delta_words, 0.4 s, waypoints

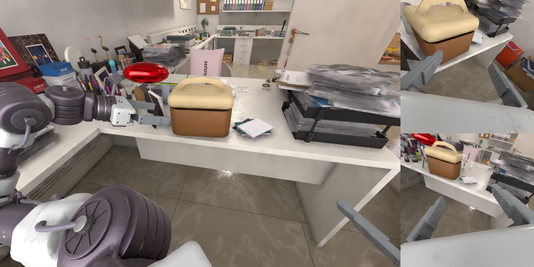R 292 237 162, -15 18 97, 88 -43 22, 104. L -136 253 466, 76 38 53, 57 0 -82, 104. Camera 456, 0 58 81, 100 0 0

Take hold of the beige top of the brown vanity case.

R down 76 away 1 tipaway 0 L left 1 down 76 near 1 tipaway 0
